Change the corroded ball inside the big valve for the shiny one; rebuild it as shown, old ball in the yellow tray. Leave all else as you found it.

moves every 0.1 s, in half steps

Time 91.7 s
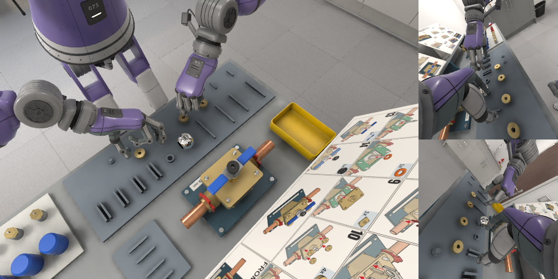C562 R462631315524593472590489542060t515508624i523581625m506585625r490540566e361572290 L490631347503600497551501586032t515486625i515421626m507457574r490460566e543571429

R534470483512536492500t500512500i500488500m500488500 L547466496493490496500
R534472483511536494500t500511500i500489500m500488500 L547468496496490496500
R534472483511536494500t500510500i500495500m500488500 L549468493496490496500
R534470483512536492500t500504500i500496500m500495500 L549472490496488496500
R534472483511534494500t500503500m500496500 L545478489496488496500
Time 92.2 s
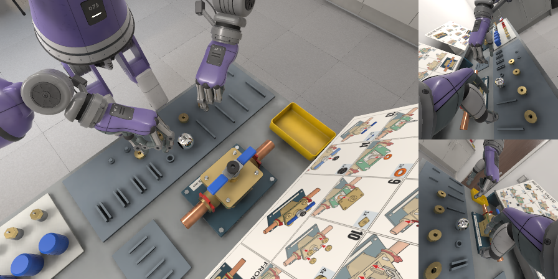C562 R470624311522594475597481512033t515522625i523570625m506570625r490540566e367578289 L502624345506600493543504590032t515486625i515421626m507457574r490460566e543565435

R534474483511534494500i500499500 L545482489494486497500
R536478481511534494500t501507499i500497500m500495499r500500499 L545486486494484497500
R539482481511536491500t500502500i500499500m500499500r499500500 L544488484496482499500e502488507
R543486479511534488500i500501500m500501500r499500500 L543490482496484499500
R545490476512530484500r500500501 L543490482494484497500
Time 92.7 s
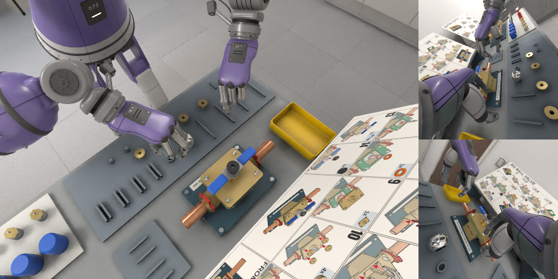C562 R480619306521595479594474479027t515526624i523567625m506567625r489540566e378585289 L514620341509599490530507595032t515486625i515421626m507457574r490460566e543562438

R548496473512530481500i500501500r501500500e533528508 L543490482494484497500
R550502475512530478500e533530511 L543490482496484499500
R551504473512528478500 L542490484496486499500
R551506473510528480500 L539492484496486499500
R554506473510530480500 L535492485496488499500
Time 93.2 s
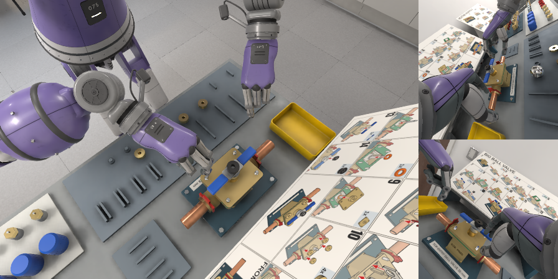C562 R495619298535592482577461449028t515525625i523569625m506568625r490540566e388594292 L526617336512598487516511598032t515486625i515421626m507457574r490460566e543562438

R550506475510528480500 L526494489496490499500
R544506478510524482500 L519496493497492497500
R533504484508518485500 L511498497499496499500
R518504492504512493500 L506498497
R506502497500504497500
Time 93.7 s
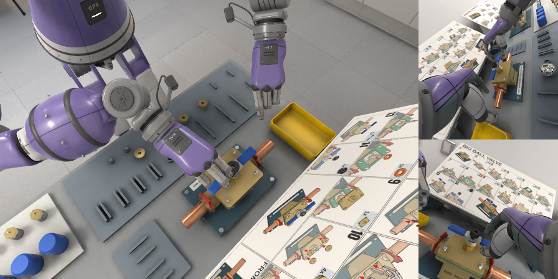C562 R504620294542589482562457434028t515525625i523569625m506568625r490540566e396602298 L530616334514598485511513598032t515486625i515421626m507457574r490460566e543562437

L500500500
hold
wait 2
Lt504498500i500496500m499500501
Lt530482498i501481498m499501515r500501507
Lt550460486i505461491m497471545r499492534
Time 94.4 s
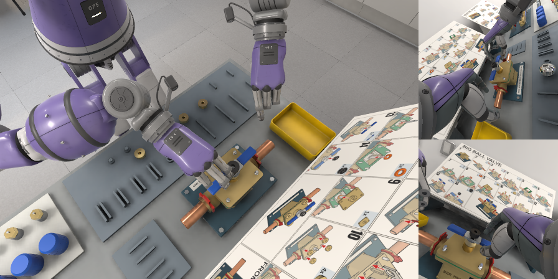C562 R504620294543588481562456434028t515525625i523569625m506568625r490540566e396602298 L530616334514598485511513598031t525481625i515414625m506458579r490460568e543562437

Lt547441468i507452480m498419543r495451553
Lt517434456i509459475m499399512r493406530
Lt488447462i507477483m501426485r494407494
Lt485471479i505488489r497445476
Lt493492494i501499500m500494495
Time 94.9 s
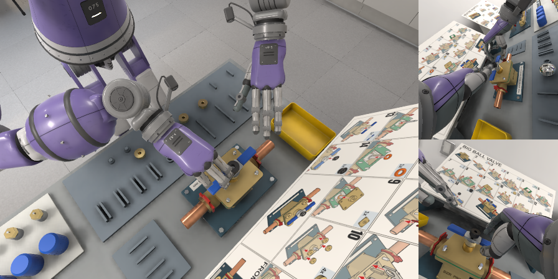C562 R504620294543588481562456434028t515525625i523569625m506568625r490540566e396602298 L530616334514598485511513598030t563402577i525359600m504355610r483364606e543562437

Lt500508506i494522518m499520512r500505504
Lt494522513i490555530m499567515r502549522
Lt483535512i493579522m501595482r506591502
Lt470542501i498569506m503575456r507588462
Lt472536494i501541497m502533458r504549451
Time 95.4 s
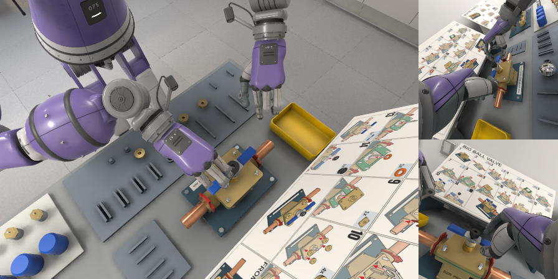C562 R504620294543588481562456434028t515525625i523569625m506568625r490540566e396602298 L530617334514598485511513598000t541432588i517436628m505450597r488448601e543562437

Lt480523493i500514497
Lt492509497i500504499m500502493
Lt498502498m500500495r500500494
Lt498494503m500502501r500501502
Lm500499504r500499504
